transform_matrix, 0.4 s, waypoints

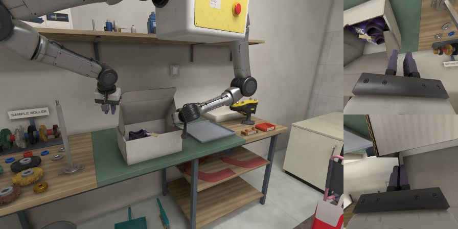R 227 -61 175, 85 -18 -49, 23 97 3, 3. L 262 284 294, 40 -15 -91, 57 82 11, 18. Base. Camera -480 517 499, 75 -58 -30, -61 -79 -1
right matrix: -0.472 0.229 0.851 0.227 0.140 0.973 -0.185 -0.061 -0.870 0.032 -0.491 0.175; gripper: 0.003
left matrix: -0.722 0.568 0.395 0.262 0.560 0.815 -0.148 0.284 -0.406 0.114 -0.907 0.294; gripper: 0.018
base: 0.000 0.000 0.000

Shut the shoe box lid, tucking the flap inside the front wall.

right matrix: -0.479 0.229 0.847 0.227 0.138 0.973 -0.185 -0.061 -0.867 0.028 -0.498 0.174; gripper: 0.000
left matrix: -0.396 0.872 0.288 0.329 0.885 0.446 -0.134 0.269 -0.245 0.201 -0.948 0.356; gripper: 0.062
